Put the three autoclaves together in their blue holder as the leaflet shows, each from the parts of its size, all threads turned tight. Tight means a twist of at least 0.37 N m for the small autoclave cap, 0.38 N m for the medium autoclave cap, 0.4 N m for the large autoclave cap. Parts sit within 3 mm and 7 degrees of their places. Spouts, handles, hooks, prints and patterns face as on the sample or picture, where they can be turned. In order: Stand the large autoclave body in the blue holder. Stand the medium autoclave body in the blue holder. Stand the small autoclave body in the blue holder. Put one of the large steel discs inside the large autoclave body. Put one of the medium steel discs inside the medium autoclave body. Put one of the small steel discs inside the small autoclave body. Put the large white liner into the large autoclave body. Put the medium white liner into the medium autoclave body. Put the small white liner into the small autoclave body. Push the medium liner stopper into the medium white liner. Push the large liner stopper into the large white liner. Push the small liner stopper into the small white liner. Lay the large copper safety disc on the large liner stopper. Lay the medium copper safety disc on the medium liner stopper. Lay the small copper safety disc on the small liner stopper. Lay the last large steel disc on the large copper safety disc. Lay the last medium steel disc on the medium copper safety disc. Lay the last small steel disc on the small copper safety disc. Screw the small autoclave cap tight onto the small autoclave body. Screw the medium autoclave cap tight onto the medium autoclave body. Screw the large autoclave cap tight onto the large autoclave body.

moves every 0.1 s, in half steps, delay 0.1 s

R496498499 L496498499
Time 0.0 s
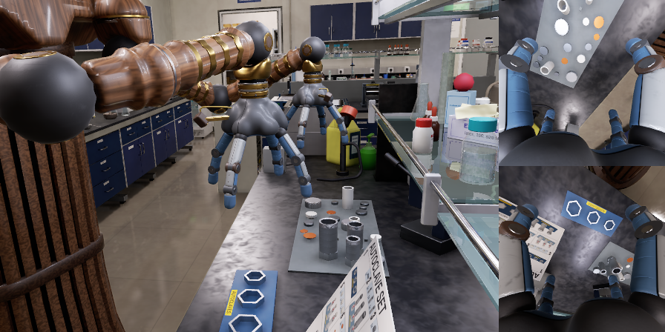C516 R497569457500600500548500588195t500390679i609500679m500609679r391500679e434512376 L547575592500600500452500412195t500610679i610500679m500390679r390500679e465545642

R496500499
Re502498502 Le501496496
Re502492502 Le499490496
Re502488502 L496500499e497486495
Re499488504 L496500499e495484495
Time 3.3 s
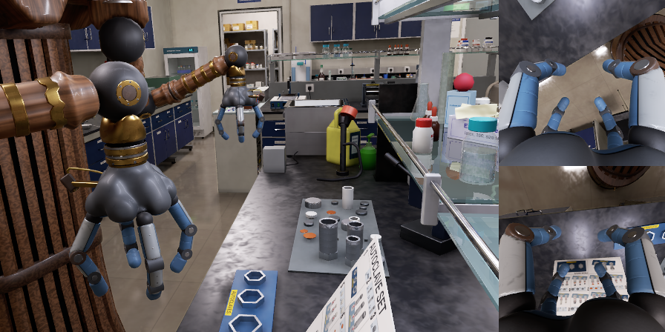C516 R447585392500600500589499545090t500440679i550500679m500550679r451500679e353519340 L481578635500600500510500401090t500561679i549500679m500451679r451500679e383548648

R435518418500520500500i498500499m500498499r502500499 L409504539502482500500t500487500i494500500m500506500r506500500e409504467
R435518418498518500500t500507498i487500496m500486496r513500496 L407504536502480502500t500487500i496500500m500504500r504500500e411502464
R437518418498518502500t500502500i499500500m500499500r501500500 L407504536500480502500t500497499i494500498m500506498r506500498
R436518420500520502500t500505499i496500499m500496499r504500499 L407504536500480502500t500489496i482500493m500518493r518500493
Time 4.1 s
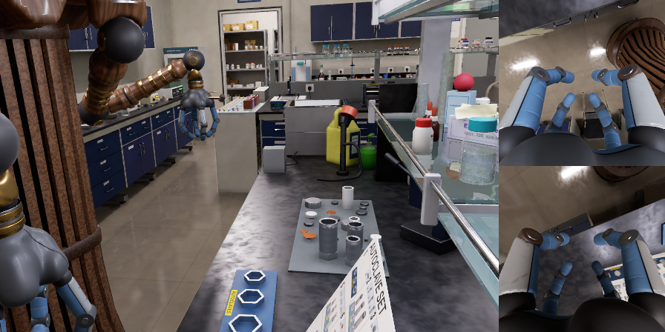C516 R419593356500600500599500516072t500454679i546500679m500545679r455500679e314520347 L440580651500600500539500408050t500537677i533500676m500467676r467500676e346550628

R453512442500518500500r499500500e454498517 L435504528500480500500
R462510454500520500500 L449502522500480502500t500501501
R478506469498520500500 L466502516500482502500
R487504481498518502500 L482502511502482502500
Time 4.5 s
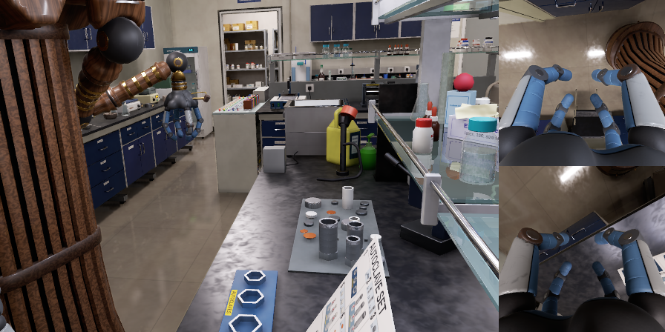C516 R409597343500600501600500501073t500454679i546500679m500546679r454500679e305521350 L427581656501600500552499415059t500540679i539500678m500461678r461500678e338551620

R495502493500512502500 L493502507502488502500
hold
hold
R500498502
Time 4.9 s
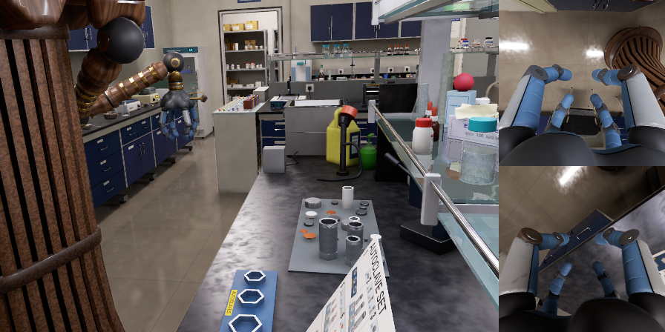C516 R408597341500600500600500494073t500454679i546500679m500547679r454500679e305521350 L425581657500600500558500419059t500540679i539500678m500461678r461500678e338552619

hold
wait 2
R502498502
L501502504
hold
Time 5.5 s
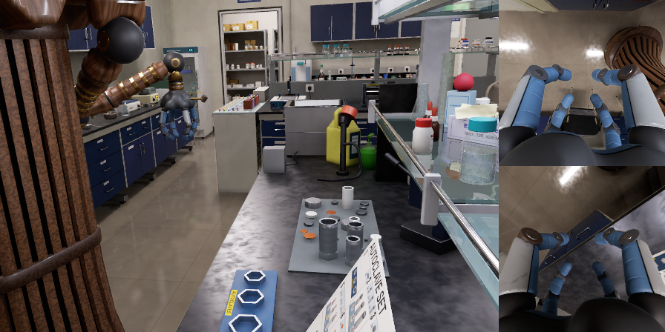C516 R408597342500600500600500494073t500454679i546500679m500547679r454500679e305521350 L425582658500600500558500419059t500540679i539500678m500461678r461500678e338551620

R500498502
L500500500
B500501501
B501507504
B501515509
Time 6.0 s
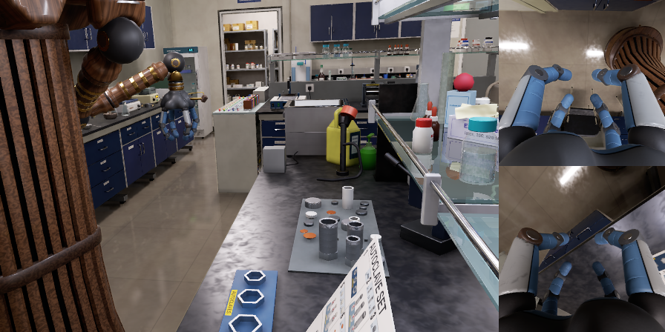C516 R408597342500600500600500494073t500454679i546500679m500547679r454500679e306521351 L425581658500600500558500419059t500540679i539500678m500461678r461500678e338552620

B501523514
B502530519
B503538523
B503544527
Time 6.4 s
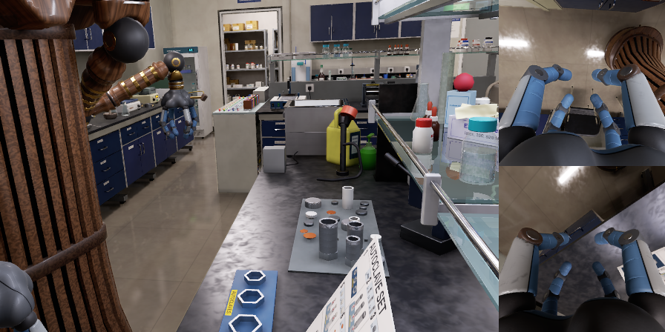C516 R425597357500600500600500500073t500454679i546500679m500547679r454500679e322521359 L424581673500600500563500422059t500540679i539500678m500461678r461500678e339551630

B503550531
B503555534
B503559537
B503563539
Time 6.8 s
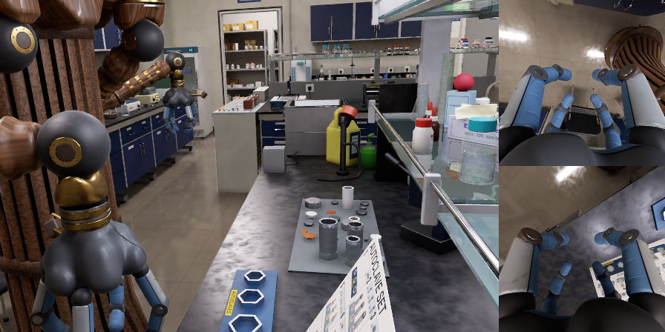C516 R450597380500600501600500509073t500454679i546500679m500547679r454500679e351521377 L420581695500600500570501428059t500540679i539500678m500461678r461500678e339551648

B503566541
B503567542
B503568543
B503568542
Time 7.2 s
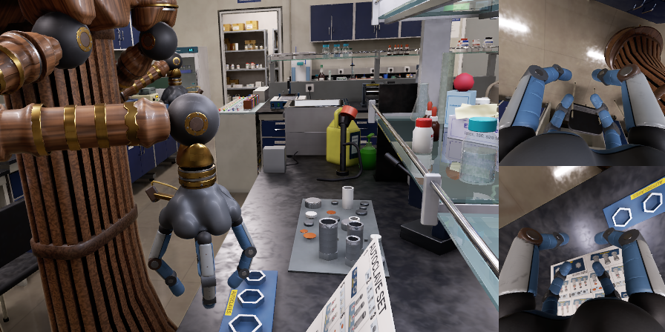C516 R481597419500600500598500522073t500454679i546500679m500547679r454500679e383521402 L411582727500600500578500438059t500540679i539500678m500461678r461500678e336552670

B503566541
B503564540
B503561539
B503557536
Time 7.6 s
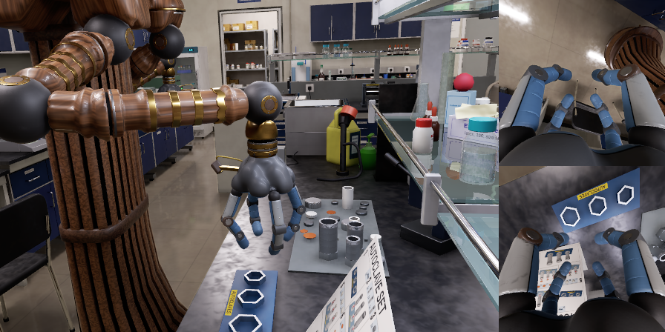C516 R506597460499600500594500534073t500454679i546500679m500547679r454500679e411521431 L398582757500600500585500448059t500540679i539500678m500461678r461500678e331552690

B503553533
B503547529
B502541526
B502534521
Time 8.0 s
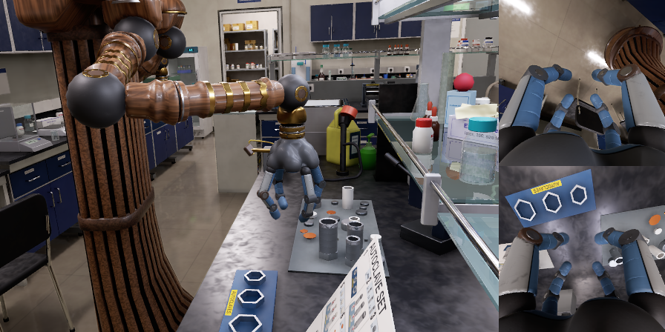C516 R523596498499600500590501544073t500454679i546500679m500547679r454500679e429521454 L384582782500600500591500458059t500540679i539500678m500461678r461500678e326552705

B502527517
B501519512
B501511507
hold
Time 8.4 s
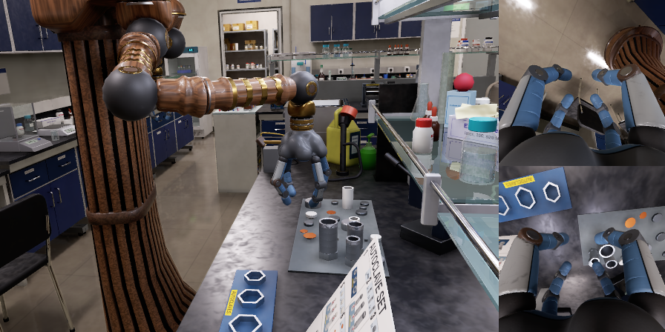C516 R528596512500600500588501547073t500454679i546500679m500547679r454500679e436521465 L378582790500600500592500461059t500540679i539500678m500461678r461500678e323552711

hold
hold
hold
hold
